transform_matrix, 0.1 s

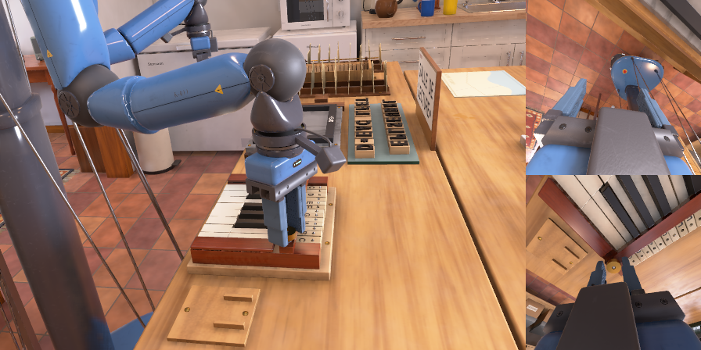R 365 -427 953, 0 -1 -100, 76 65 0, 31. L 300 300 1010, 0 0 -100, 0 -100 0, 94. Base. Camera 267 -950 1294, 12 89 -43, 98 -17 -9
right matrix: -0.651 0.759 0.001 0.365 0.759 0.651 -0.005 -0.427 -0.005 -0.003 -1.000 0.953; gripper: 0.031
left matrix: 1.000 -0.002 0.002 0.300 -0.002 -1.000 -0.002 0.300 0.002 0.002 -1.000 1.010; gripper: 0.094
base: 0.000 0.000 0.000

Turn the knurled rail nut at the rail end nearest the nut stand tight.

right matrix: -0.651 0.759 0.001 0.365 0.759 0.651 -0.005 -0.427 -0.004 -0.003 -1.000 0.953; gripper: 0.019
